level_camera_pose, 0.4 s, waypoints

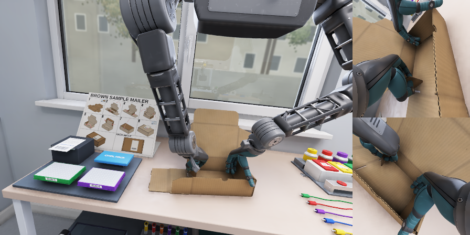R 271 362 533, 4 99 -16, -27 16 95, 96, tips 13 -32 113, 21 95 126, 4 83 126, -11 93 122. L 110 380 575, -12 93 35, -81 12 -58, 0, tips 14 -36 106, 19 -49 108, 7 -45 59, -10 -43 56. Base. Camera 1230, 2 27 96, 100 -9 0
R568591383504599484473516595096t500500500i500500500m500500500r500500500 L528595394488593535419512442000t500500500i500500500m500500500r500500500 B500500500

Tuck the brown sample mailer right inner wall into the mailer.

R569591384503599485480515597096t498499499r497495500 L527597395489593535419512442000t506483489i504515487m500500505
